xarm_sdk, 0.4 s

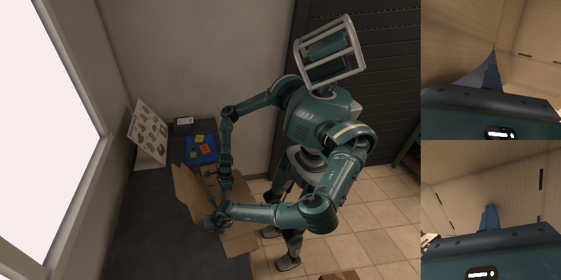R 457 25 25, 14 21 -97, 4 -98 -21, 0. L 559 208 70, 26 -24 -94, -96 -2 -26, 0. Base. Camera 610 670 944, -13 -76 -64, -97 22 -6
right.set_servo_cartesian([456.8, 25.4, 24.9, -167.7, -8.3, 0.7])
right.set_gripper_position(0)
left.set_servo_cartesian([558.5, 207.6, 70.3, -164.2, -13.5, -92.5])
left.set_gripper_position(0)
base.move(0.0, 0.0, 0.0)

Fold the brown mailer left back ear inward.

right.set_servo_cartesian([456.8, 25.6, 5.9, -167.8, -8.1, 0.5])
left.set_servo_cartesian([528.6, 138.7, 64.5, -158.4, -19.5, -97.0])
base.move(0.0, -0.1, 0.0)
